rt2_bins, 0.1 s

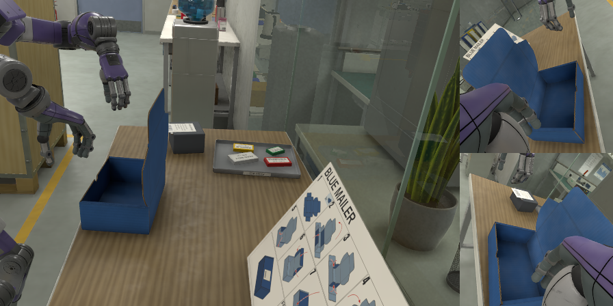R 402 -179 221, 1 0 -100, 57 82 1, 50, tips 15 14 125, 21 79 125, 4 79 125, -13 80 122. L 401 180 222, 0 0 -100, -58 82 0, 51, tips 15 -14 124, 21 -80 125, 4 -80 126, -12 -80 122. Base. Camera 762 -986 636, 0 91 -42, 100 4 8

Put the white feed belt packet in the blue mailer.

0 128 128 128 128 128 128 122 128 128 128 128 128 128 128 128 128 128 128 128 128 128 128 128 128 128 120 128 128 128 128 128 128 128 128 128 128 128 128 132 139 124
